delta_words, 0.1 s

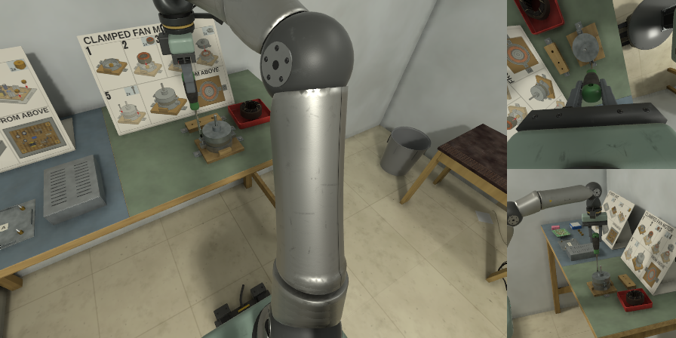R -154 308 565, -1 100 1, 22 1 -97, 31. Base. Camera 541, 0 74 68, 100 0 0

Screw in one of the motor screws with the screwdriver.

R down 2 away 1 tipnear 1 cw 29 close 8 B500500500
